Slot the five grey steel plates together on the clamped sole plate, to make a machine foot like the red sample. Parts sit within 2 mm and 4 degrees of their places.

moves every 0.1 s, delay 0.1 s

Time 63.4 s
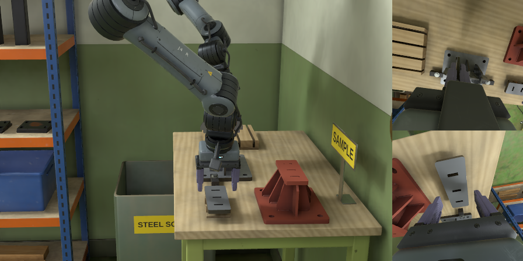C517 R514633564498595531400500496076e462519519 L531613647533594502505500400010e489523722

L500518499
L500519499e506500492
L499520500
L500520500
L499520500500501501500
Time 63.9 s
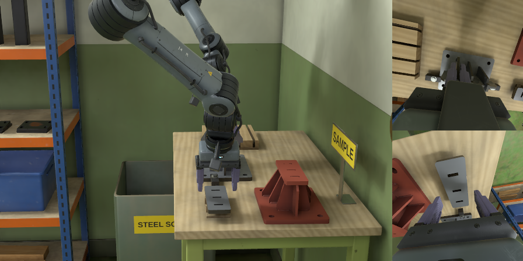C517 R514633564498595531400500496076e462519519 L531623647533594502505500400010e491524718

L499518500
L499515500
L500513501
L500510500
L500508500
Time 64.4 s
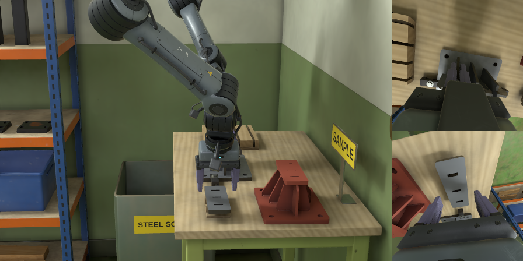C517 R514633564498595531400500496076e462519519 L531633646533594501504500400010e491525713

L500506500
L500504500
L500504500
L500504500
L500503500
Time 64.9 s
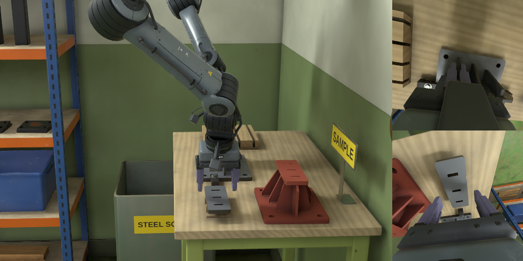C517 R514633564498595531400500496076e462519519 L531636646533595501504500400010e490526710

L500503501
hold
hold
R500504500
R500509500
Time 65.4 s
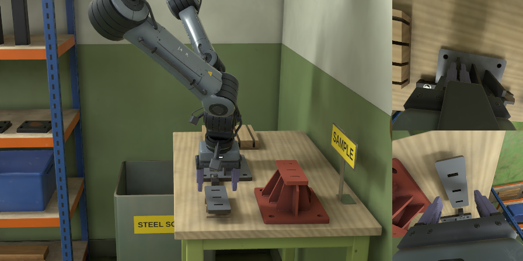C517 R514634564498595531400500496076e462520520 L531637646533594501504500400010e490526710

R500515500
R501518500
R501516500
R500511499
R500505500
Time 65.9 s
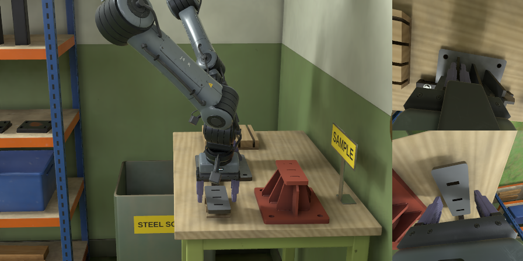C517 R514642564498595531400500495076e465523525 L531637646533594501504500400010e490526710

R500502500
hold
R501499500500500500460 L500502501500500500515
R500499500500500500460
R500500500500500500460
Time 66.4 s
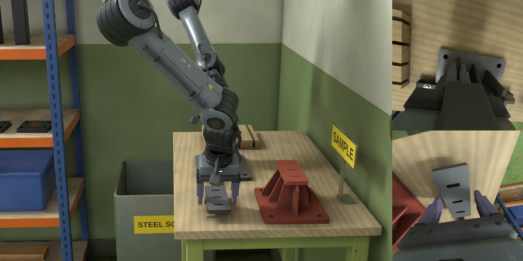C517 R514642564498595531400500496076e465523525 L531637646533594501504500400010e490526710

hold
R500500500500500500460
R500500500500500500460 L500500499
R500500500500500500490
R500500500500500500490
R500500500500500500490
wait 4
R500494500 L500494500e503497502
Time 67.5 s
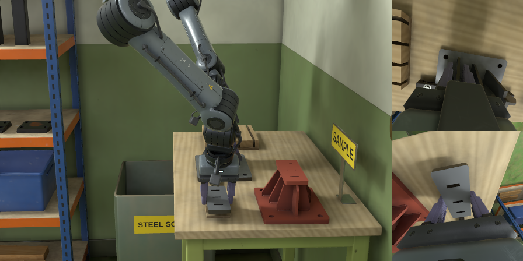C517 R514642564498595531400500496056e465523525 L531638647533594501504500400025e490526710

R500486501 L500486500e504495508
R502473502 L501474500e503494516
R502462505 L501463501e501494522
R502459517 L501458508e498493528
R504463530 L500459517e495492531
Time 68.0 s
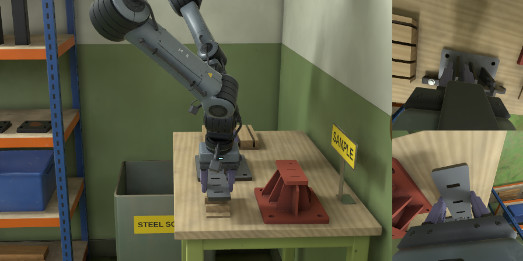C517 R514632565498595531400500496056e462519519 L531627647533594501504500400025e491524717

R504472541e499506507 L499471533e493489536
R505479546e502512515 L498485545e491486540
R505485550e507514519 L498493552e491482541
R506487550 L498496552e490480539
R506490549 L498497551e489479537
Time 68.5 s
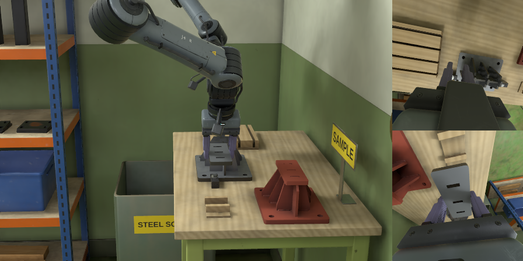C517 R516618586498595531400500496056e463522523 L530613665533594501504500400025e488517737

R505493550 L498497550e488478534
R505495551 L499496547e488478530
R505496550 L499497542e488481525
R505497549 L498498530e491486517
R504498548 L498499518
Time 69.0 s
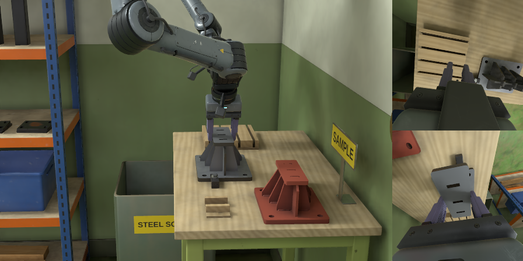C517 R520615617498595531400500496056e471532543 L529611693533594501504500400025e480504757

R505498541 L500499508
R504500532
R502504520
R501506511
R500503504
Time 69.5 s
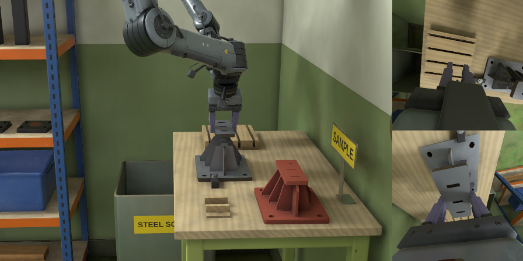C517 R521617635498595531400500495056e475534555 L529611697533594501504500400025e479503758

R500500501
hold
hold
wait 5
R500502500
R500506501
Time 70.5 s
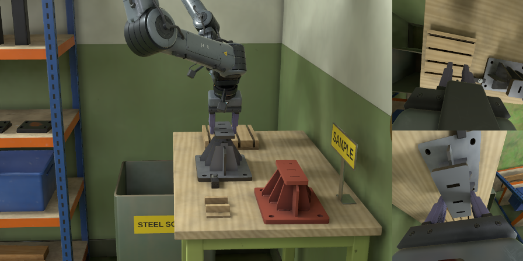C517 R521618635498595531400500496056e475534555 L529611697533594501504500400025e480503758

R500508501
R501507501
R501505500
R500502500
R500501500
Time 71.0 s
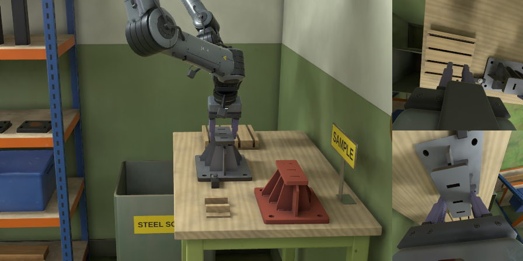C517 R521622636498595531400500495056e476534556 L529611697533594501504500400025e480503758

R500501500
R501500499
R501500498
R501500497
hold
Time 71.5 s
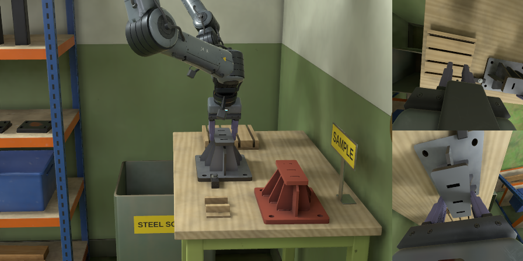C517 R521623635498595531400500495056e476534556 L529611697533594501504500400025e480503758

R500499498
R500499498
R500500498
R500501498
R500502499
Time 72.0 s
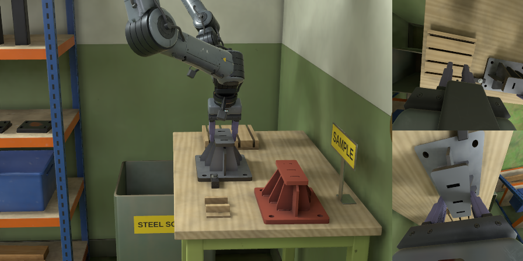C517 R521624635498595532400500496056e475534556 L529611697533594501504500400025e479503758

R500502500
R500502501
R500502501
hold
hold
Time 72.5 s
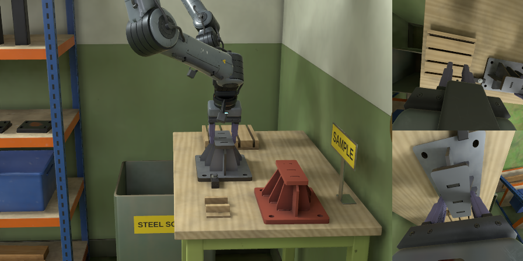C517 R521625635498595531400500496056e476534557 L529611697533594501504500400025e480503758

R500498500
hold
hold
hold
R500500501500500500520
hold
R500500500
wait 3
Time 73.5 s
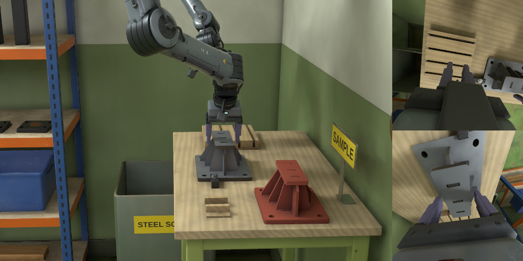C517 R521625636498595531400500496076e476534557 L529611697533594501504500400025e480503758

R500498499
R500493500
R501484497500500499500
R501473490499500497500
R503469479497501493500
R505474466494502488500
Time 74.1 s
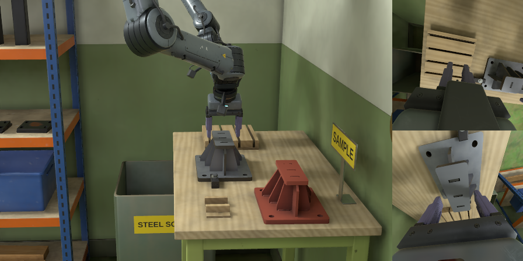C517 R522616632502595530400503496076e473533550 L529611697533594501504500400025e480503758

R506479458492503485500
R505482457492503485500
R504484463494502487500
R503489474496501490500
R502494485497501494500
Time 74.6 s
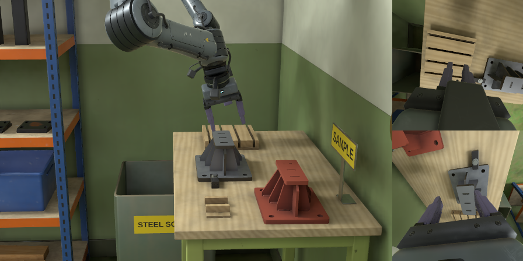C517 R524606613525595518403526498076e468526531 L529611697533594501504500400025e479503758

R501497494
hold
hold
hold
hold
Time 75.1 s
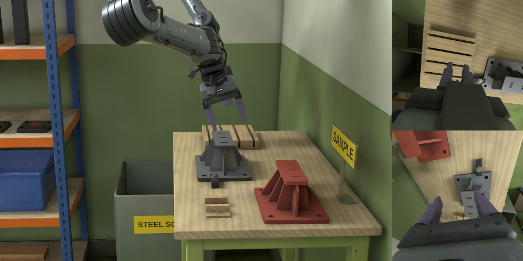C517 R525604609530594515405531498076e467523526 L529611697533594501504500400025e480503758

hold
hold
hold
hold
hold
